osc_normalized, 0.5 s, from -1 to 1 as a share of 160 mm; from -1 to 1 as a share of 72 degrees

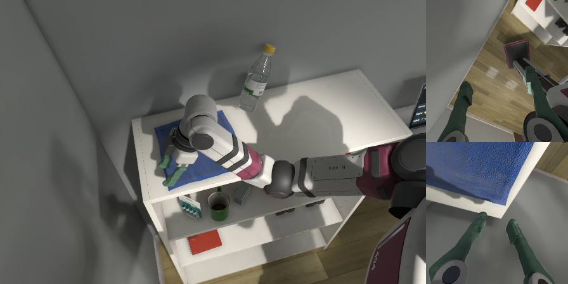R 589 -109 1120, 36 34 -87, -68 74 0, 40. L 271 288 1315, 0 0 -100, 0 -100 0, 100. Camera 281 205 1802, 29 -53 -80, -90 -43 -4

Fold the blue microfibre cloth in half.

[-0.052, -0.038, -0.197, 0.000, 0.000, 0.000, 0.20, 0.000, 0.000, 0.000, 0.000, 0.000, 0.000, -1.00]
